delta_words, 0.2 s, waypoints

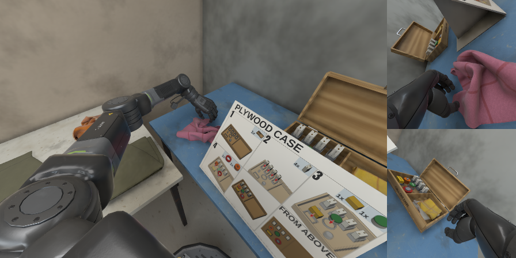R 532 371 -22, 17 91 38, 38 -42 82, 15, tips 15 32 125, 21 62 125, 4 62 125, -13 62 122, -27 64 109. L 45 529 590, 19 96 19, -86 6 51, 30, tips 15 -24 124, 21 -69 125, 4 -69 125, -13 -70 122, -28 -72 109. Base. Head 35 42. Camera 561, -3 71 70, 100 4 0

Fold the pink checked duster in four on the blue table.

R right 0 tipaway 0 open 1i500500500m500500500r500500500l500500500 L right 1 down 10 tipaway 0 open 1t500500500i500499500m500500500r500500500l500500500 B500500500
